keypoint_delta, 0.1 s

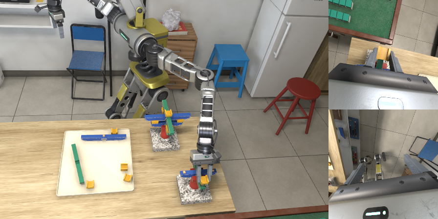R -506 862 1480, 0 100 0, -53 0 84, 110. L 263 1013 674, 8 87 -49, -99 0 -15, 32. Base. Camera 1204, 7 69 72, 100 -10 0

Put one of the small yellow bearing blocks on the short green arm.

R500500500 L500506501511500501491500498 B500500500
